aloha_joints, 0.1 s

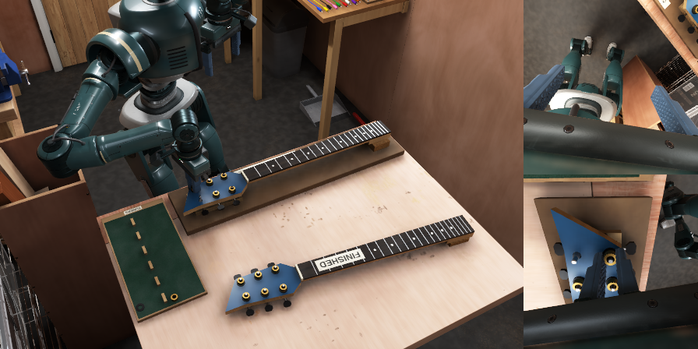R joints 61 72 -56 122 -94 99 -25, 370 -311 1033, 0 1 -100, -95 30 0, 14. L joints 117 5 -75 99 -60 101 -79, 284 -51 1245, 0 0 -100, 0 -100 0, 110. Torso joints 461. Base. Camera 1033 -986 2036, -38 58 -72, 83 56 0
[2.047, 0.092, -1.301, 1.736, -1.041, 1.770, -1.375, 1.00, 1.067, 1.249, -0.980, 2.128, -1.638, 1.734, -0.440, 0.13, 0.461, 0.000, 0.000, 0.000]

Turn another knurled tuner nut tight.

[2.045, 0.091, -1.302, 1.739, -1.043, 1.768, -1.373, 1.00, 1.068, 1.258, -0.991, 2.129, -1.633, 1.724, 0.095, 0.08, 0.462, 0.000, 0.000, 0.000]
